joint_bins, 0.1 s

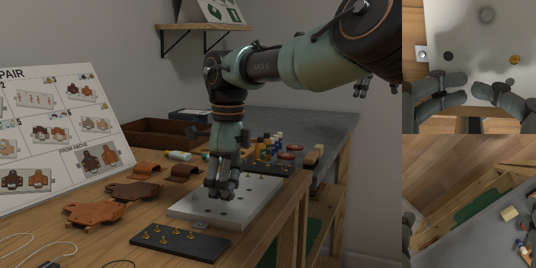R joints 25 0 82 0 -107 -90, 545 -237 179, 0 0 -100, 0 100 0, 126, tips 0 -75 146, 12 74 147, -12 74 147. L joints -8 25 92 25 -83 126, 371 384 38, 0 0 -100, 57 -82 0, 3, tips 0 11 129, 12 -10 131, -12 -9 131. Torso joints 917. Base. Camera -247 785 326, 85 -48 -22, -49 -87 0

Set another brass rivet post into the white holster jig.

128 128 128 128 128 128 255 128 128 128 128 128 128 128 128 128 120 142 127 142 137 128 7 128 128 128 128 128 128 128 128 128 128 128 128 128
